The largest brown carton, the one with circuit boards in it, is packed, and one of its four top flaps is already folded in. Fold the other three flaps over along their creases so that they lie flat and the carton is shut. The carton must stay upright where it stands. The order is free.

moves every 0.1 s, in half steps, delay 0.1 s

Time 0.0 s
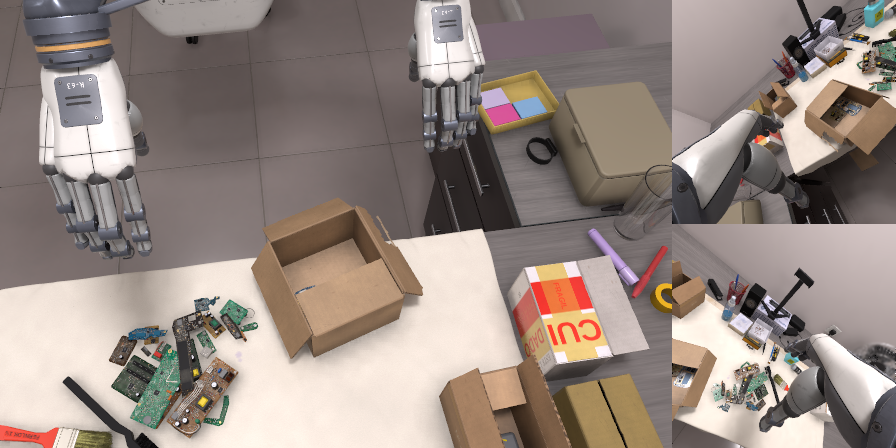C560 R450619326500600500515500401096t515488623i521606624m504606625r487607622l472604602e386596373 L527642374500600499485501599096t515512623i521394624m504394625r487393622l472396602e557630446

hold
Lt507496501i500497499m500499500
Lt537473501i501491496m500491499r500496499
Lt558443487i503475486m500478495r498487495l497496497
Lt551418467i505470479m500461483r496472485l494491493
Lt511411453i505470475m500464479r496469480l490484486
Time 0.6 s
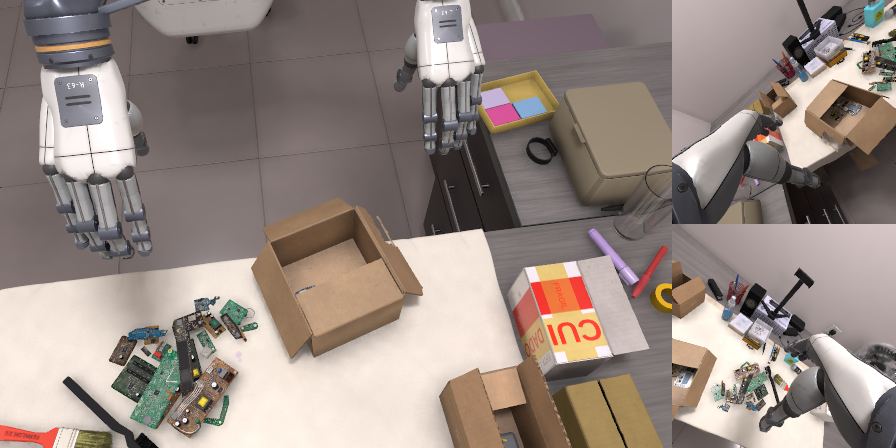C560 R450619326500600500515500401096t515488623i521606624m504606625r487607622l472604602e386596373 L527642374500600499485501599089t551489624i522385620m504384624r487388620l471395602e557630446

Lt486437463i503484485r497478484l491484485
Li501492491m500491491r498489489l493487486
Lt487489495i501496495r499496495l497495493
Lt492495499
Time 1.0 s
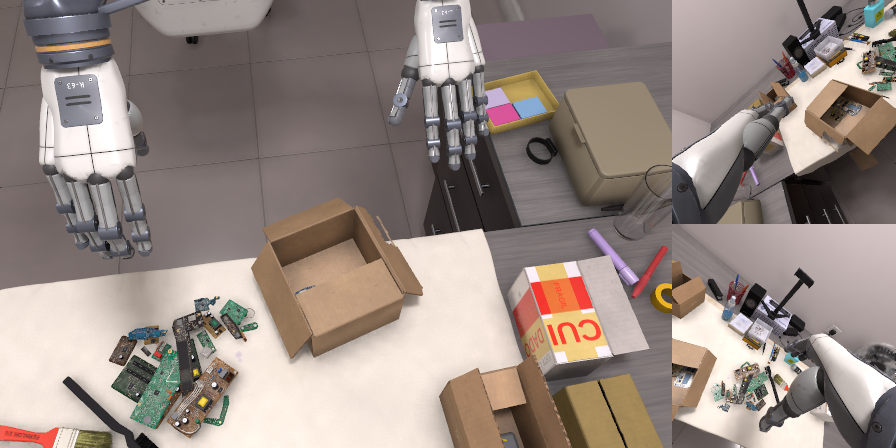C560 R450619326500600500515500401096t515488623i521606624m504606625r487607622l472604602e386596373 L527642374500600499485501599032t563401577i526359601m504348604r483358600l462380589e557630446

Rt507504501i500503499m500501500 Ll499498497
Rt537527501i501509496m500509499r500504499 Lt497498499i500497496
Rt558557487i503525486m500522495r499513495l497504497 Lt500500499
Rt551582467i505531479m500539482r497528485l494509493 Lt501500499
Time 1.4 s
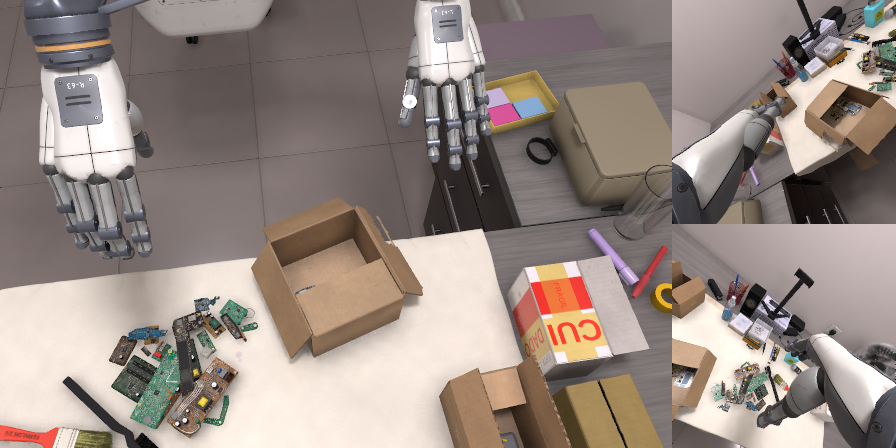C560 R450619326500600500515500401096t526494625i521608623m504609625r487607621l472604602e386596373 L527642374500600499485501599028t556397575i527359600m504347602r482356598l461380589e557630446

Rt512589453i505530475m500536479r495531480l490516486 Lt500500499
Rt486563463i503515485l491516485
Rm501510491r498512489l493513486
Rt486511495i500503496l497506493
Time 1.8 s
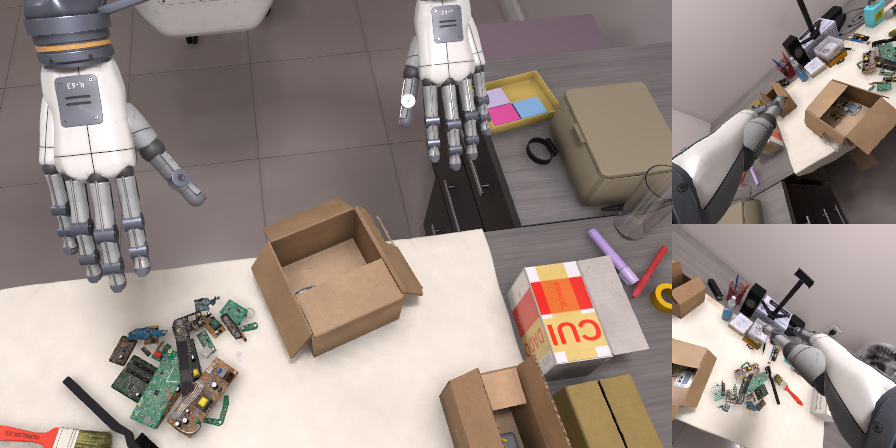C560 R450619326500600500515500401039t571591581i526640601m504650605r483640603l464617593e386596373 L527642374500600499485501599028t556396574i526359600m504347602r482356598l461380589e557630446

Rt492505499
R499510514500496498500l499502497 L502508499498502500500
R498524534499490496500 L505522497496504499500
R499538555497482495500t499501499 L505536497492506498500
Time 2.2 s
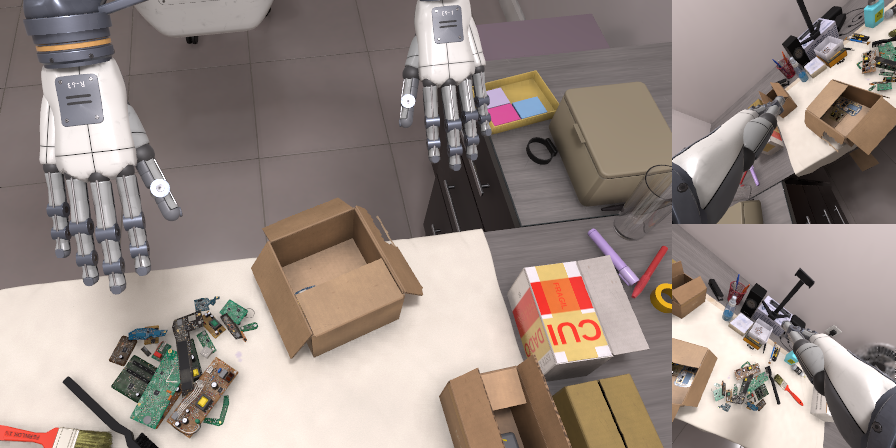C560 R450620327501600500516500401029t556603576i526640601m505654602r483645598l461621588e385597373 L527643374500600499486501599028t556396574i526359600m504347602r482356598l461380588e557631446

R500550570496476493500t501500499 L507546496489508495500
R500556576496474491500t501500499 L510552494489508495500
R500560578496472491500 L510554492489508495500
R502560577498472491500t500500499 L510552492489508495500
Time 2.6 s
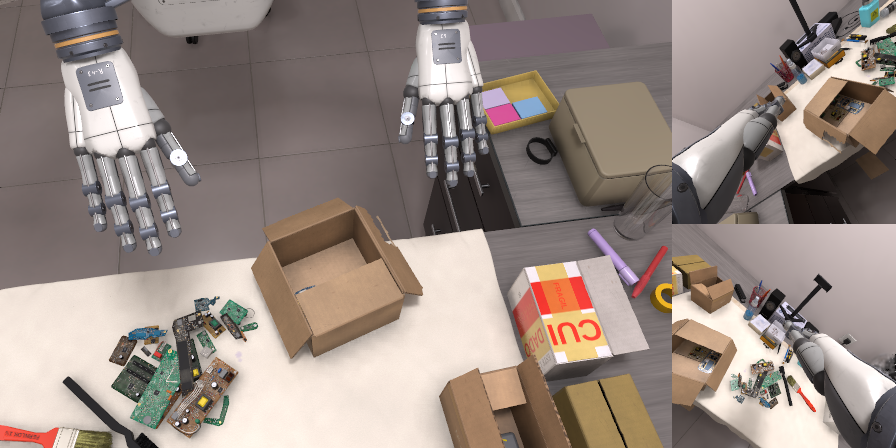C560 R450630341506600497532495405028t556604575i526640601m505654602r483645598l461621588e374605375 L529652372502600492492508599028t556396574i526359600m504347602r482356598l461379588e553642452

R504562575498474491500 L510552492489508495500
R506562569496474491500 L512552493489508495500
R508564568498472491500 L512552493489508495500
R510568568498472491500 L510552492488508497500
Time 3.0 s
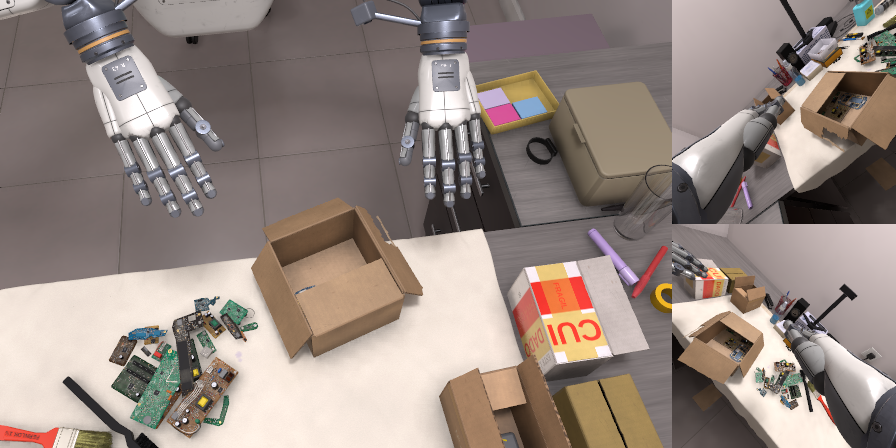C560 R451643357514599495550489414028t556604574i526640601m505654602r483645598l461621588e364614379 L532664370505598483498517599028t556396574i526359600m504347602r482356598l461379588e546652460

R512566562496474491500 L508552492488508497500
R512568561496474491500 L508552492489508495500
R513572557496474491500 L511552490489508495500
R514576553496472491500 L509552490489508495500
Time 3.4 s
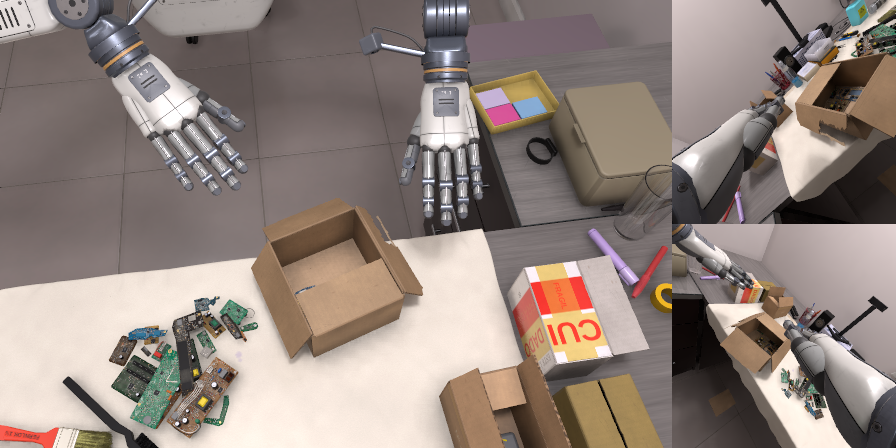C560 R454658371521598496565483426028t556603574i526640601m505654602r483645598l460621588e359624384 L534675368507596475505525597028t556396574i526359600m504347602r482356598l461379588e539658467

R514578553496472491500 L508554492489508495500
R515580547496474493500 L508552494488508497500
R517584539496474493500 L506550493488508497500
R517588533498476491500 L506550493491506496500
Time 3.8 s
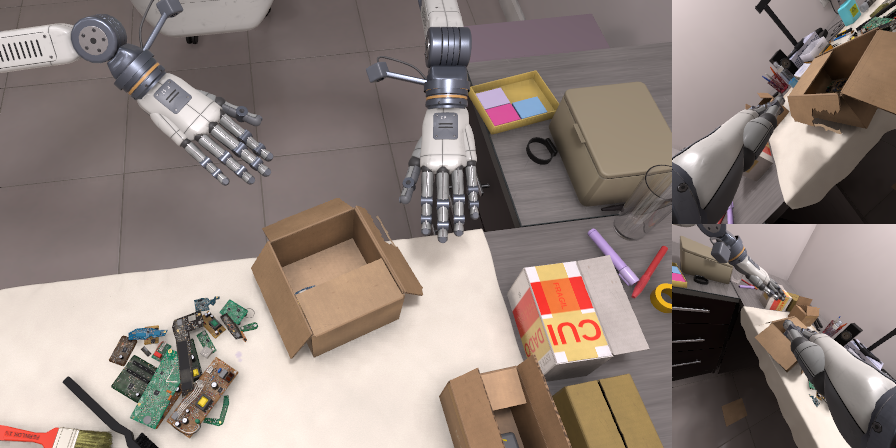C560 R457675383528596498578476442028t556603574i526640601m505654602r483645598l460621588e356635391 L536687366508594466512533594028t556396574i526359600m504347602r482356598l461379588e535660471

R514590526498482493500e501566546 L503546495493504496500
R512586519499488496500e506580559 L501542496494504499500
R508570510e509568558 L499532498
R505548505e509544541 L496520499
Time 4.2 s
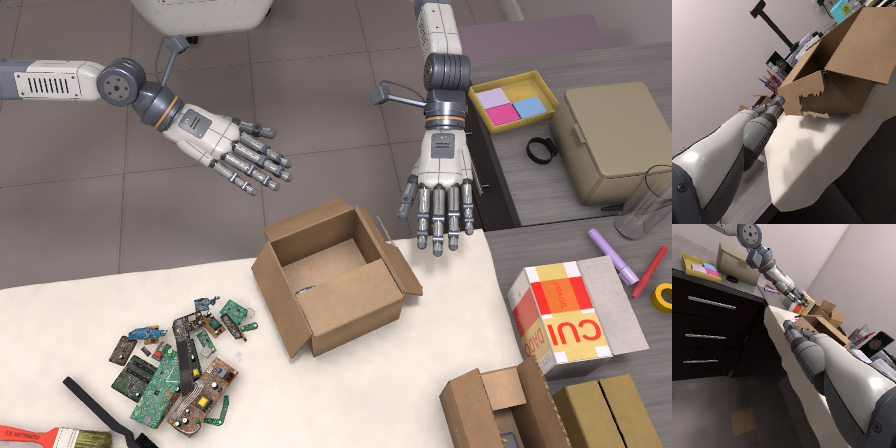C560 R461695389533594501584471454028t556603574i526640601m505654602r483645598l460621588e356649400 L537697365509591460517538591028t556396574i526359600m504347602r482356598l460379588e534661472

R502522500e504518517 L498508500
Re501504504
hold
hold
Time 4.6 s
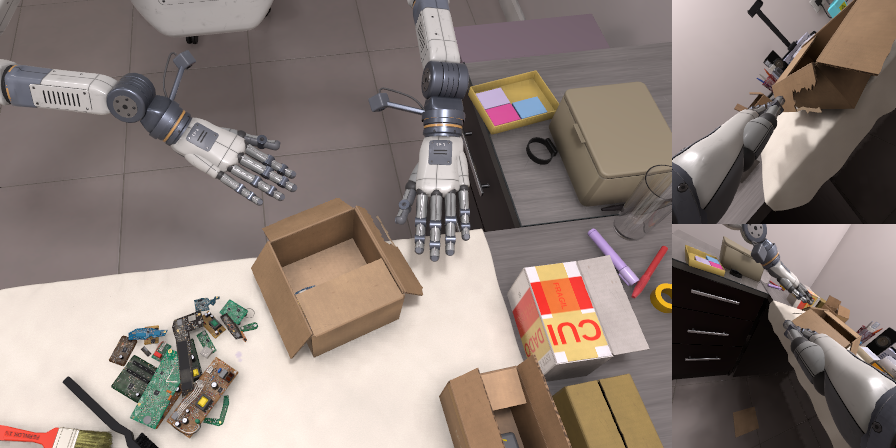C560 R461701389533594501584471454028t556603574i526640601m505654602r483645598l460621588e357655405 L536700364508591460517538591028t556396574i526359600m504347602r482356598l460379588e533661472

R511530498498498500500e515526516
R521558497e528546527
R525558492e533538516 Ll500498497
R526544479
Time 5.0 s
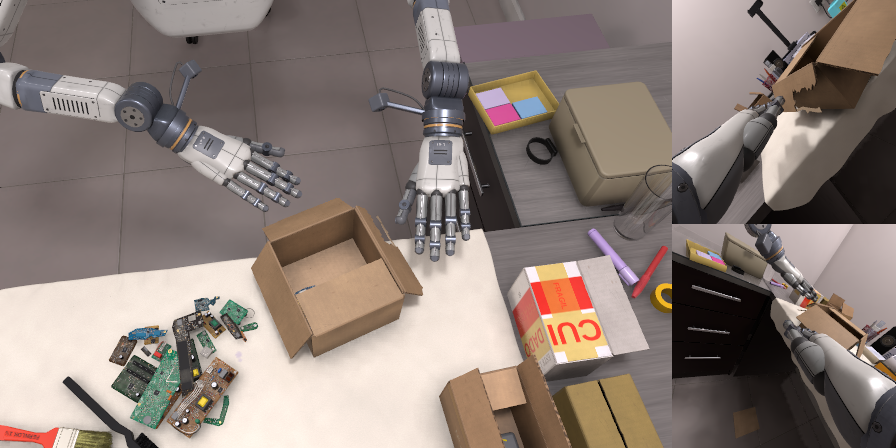C560 R464707389533594501584470455028t556603574i526641601m505654602r483645598l460621588e360660408 L536700364508591460517538591028t556396574i526359600m504347602r482356598l460379588e533661472

R532526462
R537510451
R525496463
R510488486l500502497
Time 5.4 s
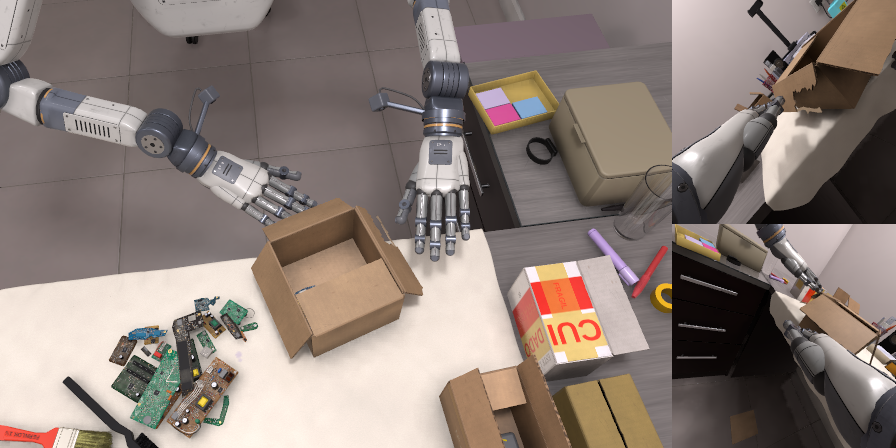C560 R471714381533594501584470455028t556603574i526641601m505654602r483645598l460621588e369663404 L536700364509591460517538591028t556396574i526359600m504347602r482356598l461379588e533661472

R497484503
R494482509
R493478513r500501499
R495474513r500501498
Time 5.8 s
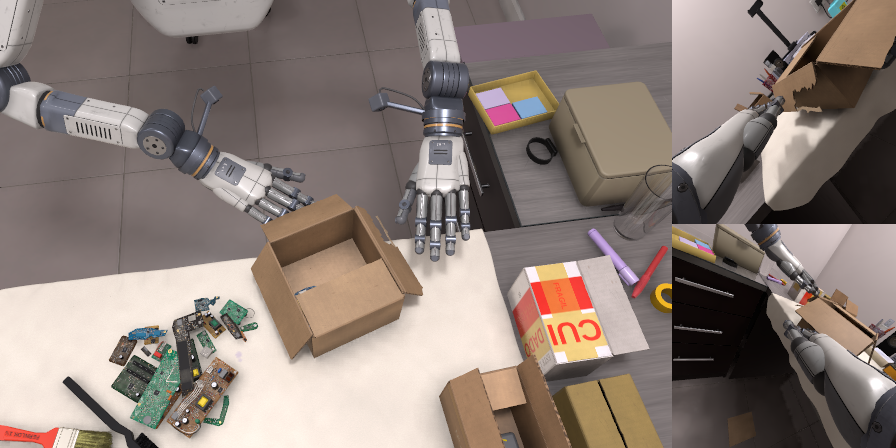C560 R471711380533594501584470455029t556603574i526641601m505654602r483645598l461621588e369662403 L536700364508591460517538591028t556396574i526359600m504347602r482356598l461379588e533661472

R495470511r500500499
R495466511500500502500r499501498
R496458509r499500500
R499450506
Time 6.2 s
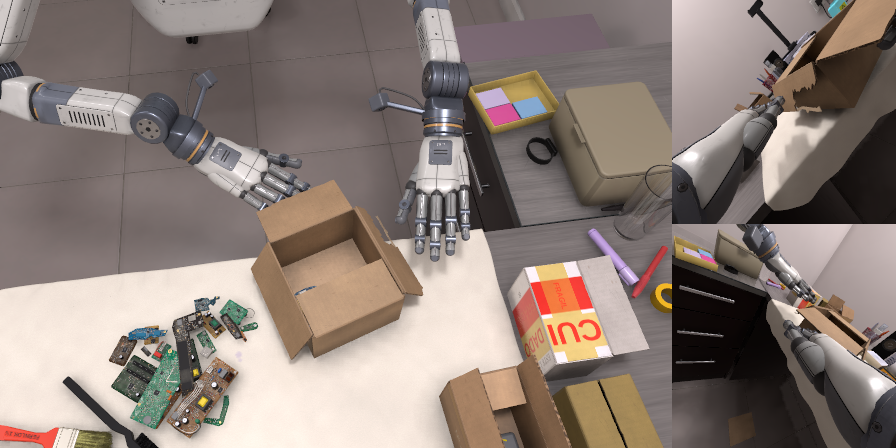C560 R470704383533594500584471455029t556603574i526641601m505654602r483645597l461621588e366661403 L536700364508591460517538591028t556396574i526359600m504347602r482356598l461379588e533661472

R500440498r500499501
R505432489
R515434471504500501500
R523444454508500502500
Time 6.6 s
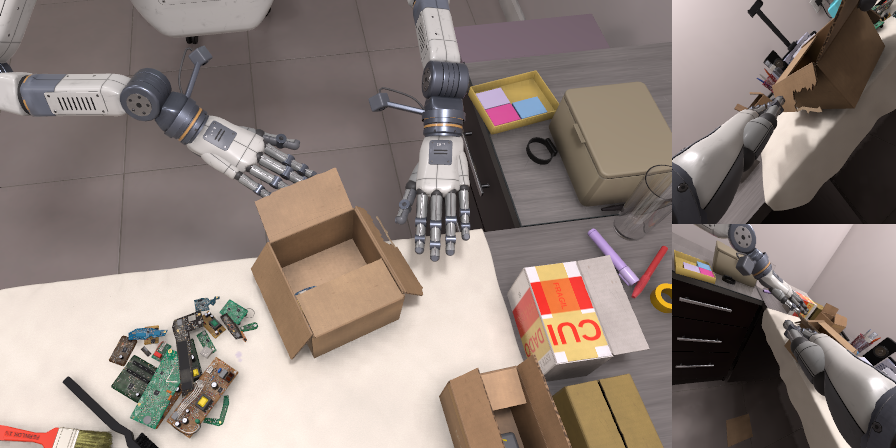C560 R470691383533595500584471455029t556603574i526641601m505654602r482645597l461621588e366657399 L536700364508591460517538591028t556396574i526359600m504347602r482356598l461379588e533661472

R527466441509500504500r501500501 Ll499498497
R530486437509500504500
R525508446507500504500r500501500
R521522456508502502500
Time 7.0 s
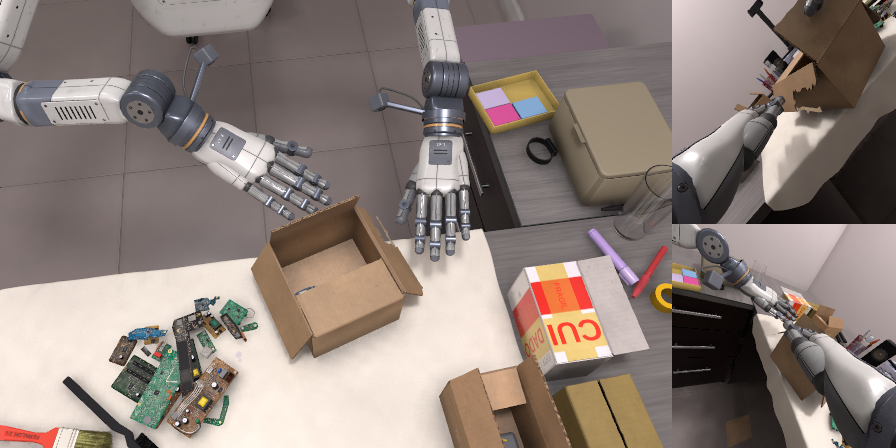C560 R476683371530595506585476454029t556603574i526641600m505654602r483645598l461621588e373651388 L536700364509591460517538591028t556396574i526359600m504347602r482356598l461379588e533661472

R514528468504502501500
R509528480r500499500
R504522491
R500516498500500500500l499502497
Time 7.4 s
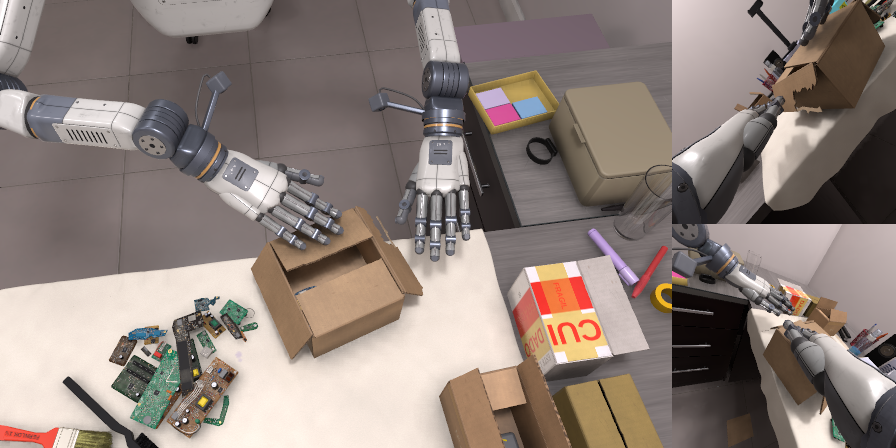C560 R479688364529595509585479452029t556603574i526641600m505654602r482645598l461621588e378651385 L536700364509591460517538591028t556396574i526359600m504347602r482356598l460379588e533661472

R500508500
R498502500
R490488491494500501500
R477476478489500502500
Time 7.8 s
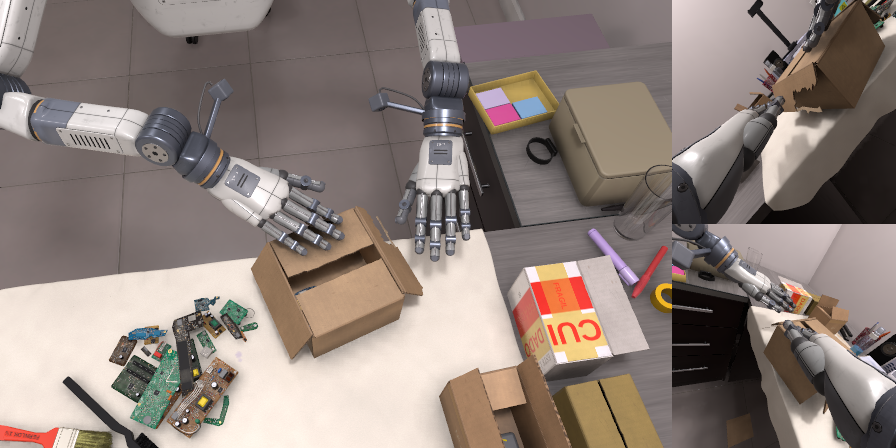C560 R479691364529595509585479452029t556603574i526641600m505654602r483645597l460621588e378652386 L536700364508591460517538591028t556396574i526359600m504347602r482356598l460379588e533661472

R458476461483500502500
R447486448481500504500e455462497
R438496440479500503500e453442491
R435504437479500503500e455436491
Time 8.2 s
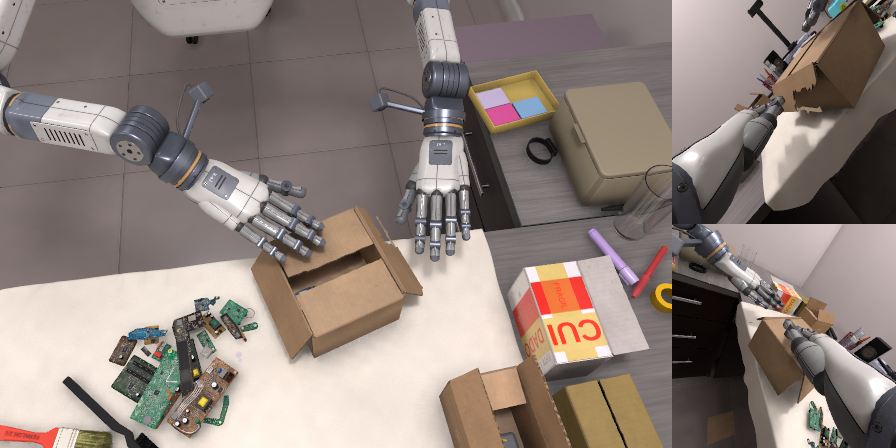C560 R471686356527596498586475455029t556603574i526641600m505654602r483644597l460621588e371646385 L536700364508591460517538591028t556396574i526359600m504347602r482356598l460379588e533661472

R435512437479500501500e462440495
R435520439479500501500e470446497
R438532442479500503500e482462498
R447544448479500503500e492480498
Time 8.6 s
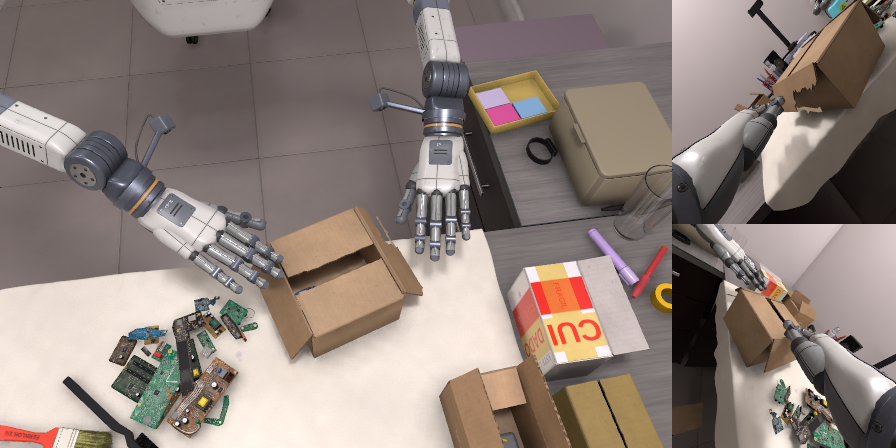C560 R457689341526595482586469460029t556603574i526641600m505654602r483644597l460621588e363633384 L536700364508591460517538591028t556396574i526358600m504347602r482356598l460379588e533661472

R465548465483500502500e502506500
R483546484491500502500 Li500499499
R497530495496500501500
hold
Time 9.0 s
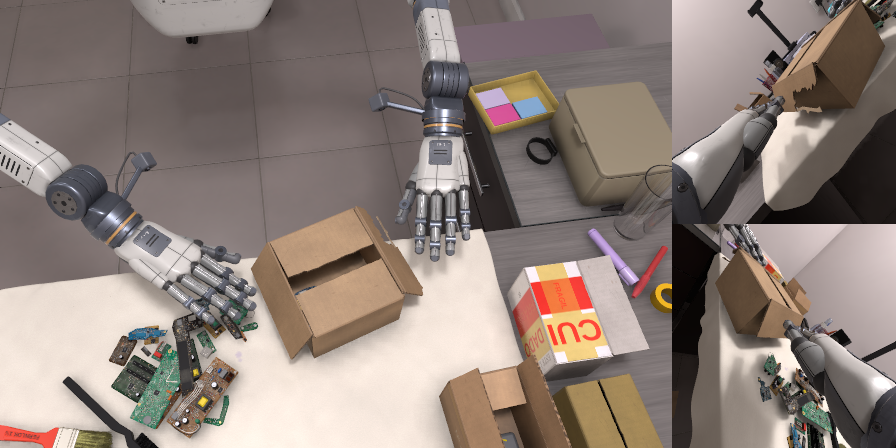C560 R449698333525593471587466464029t556603574i526641600m505654602r483644597l460621588e363633384 L536700364509591460517538591028t556396574i526358600m504347602r482356598l460379587e533661472

Li500499498
hold
R500506500 L500506500
R503540495 L504540499i500500499
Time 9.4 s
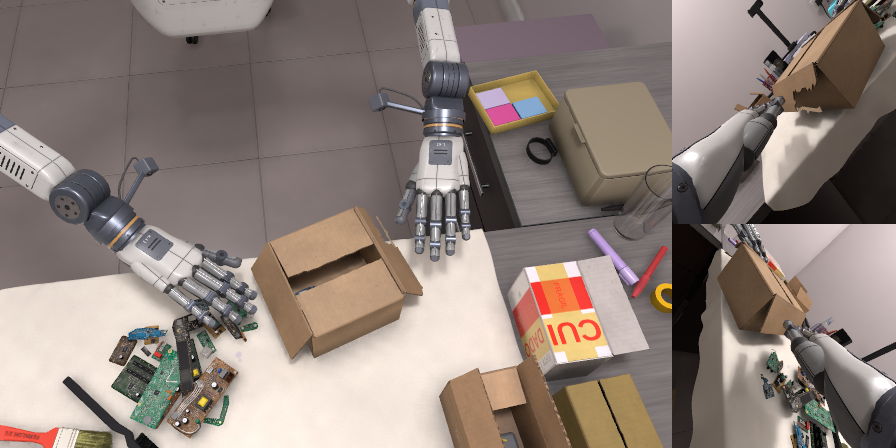C560 R449700332525592470587465464029t556603574i526641600m505654602r483644597l460621587e363634384 L536700364508591460517538591028t556396574i526359600m504347602r482356598l460379587e533661472

R509572488502498499500 L507576496
R513578487 L503582486i500499499
R521560491 L495564480i501496495
R539536501 L473534469
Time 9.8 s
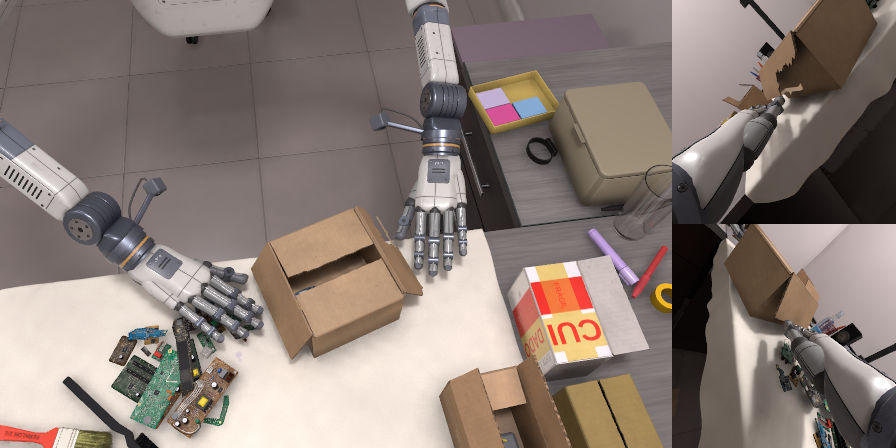C560 R451712330525592471587465465029t556603574i526641600m505654602r483644597l460621587e370640383 L537713363508591460517538591027t556396574i526361602m504347602r482356598l460378587e533662469

R550512506 L456510461
R538496505 L465496473i500497496
R514486501 L488486491
R495482497 L504482501l500498497
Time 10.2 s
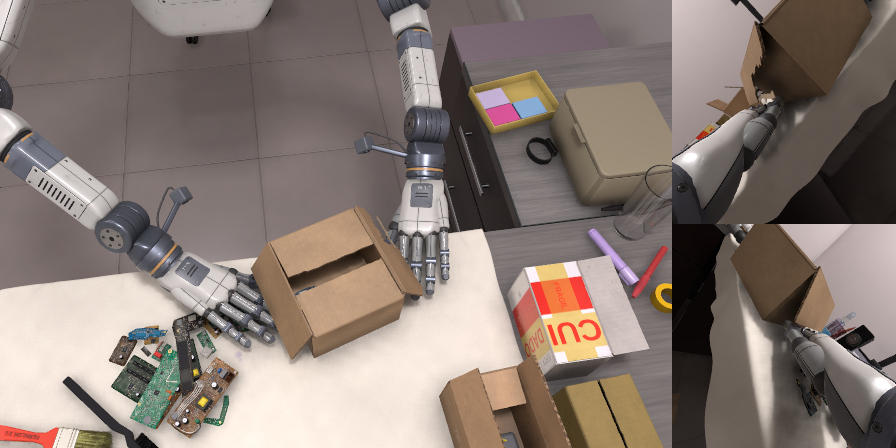C560 R459716331525592471587465465029t556603574i526641600m505654602r483644597l460621587e376646383 L530717356508591460517538591028t556396574i527360601m504347602r482356598l460378587e527669463

R482480491 L513480507
R476474490 L518474509
R478468489m499500500 L518470509
R480460489i501502497 L517464508i501497495
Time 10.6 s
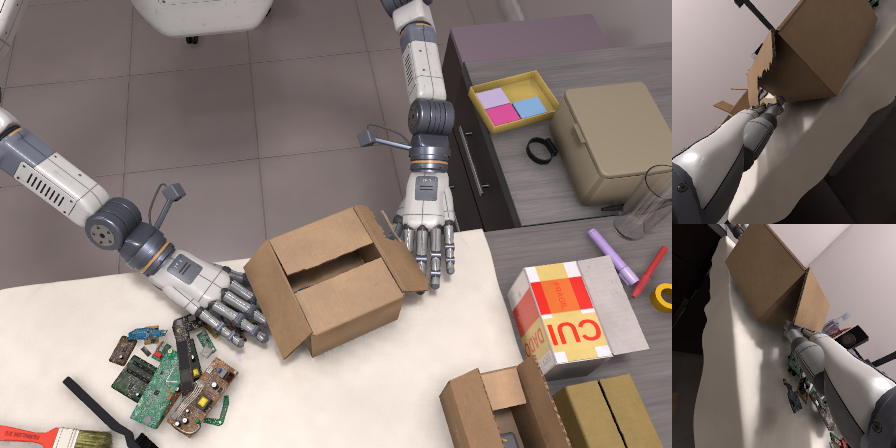C560 R456712330525592471587465464029t556603574i526641600m505653602r483644597l460622587e373642382 L533712357508591460517538591028t556396574i526360601m504347602r482356598l461378587e529667464

R483454492 L515460508
R487452495m500500499 L513456507m501499499e506492508
R493454496l500502497 L507452504e505494505
R502446500m501501497 L498444500
